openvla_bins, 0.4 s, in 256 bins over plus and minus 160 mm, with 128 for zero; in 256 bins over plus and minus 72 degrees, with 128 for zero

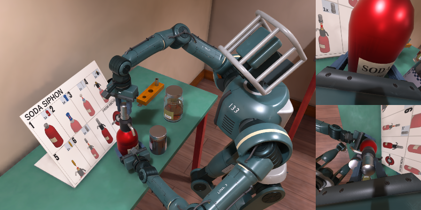R -133 18 1185, 0 75 66, -92 -26 30, 32. L -138 187 1347, -48 -45 75, 87 -33 37, 93. Base. Camera 1914, 0 -75 -66

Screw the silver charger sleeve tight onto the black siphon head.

128 128 128 128 128 128 100 128 128 128 128 128 128 176 128 128 128
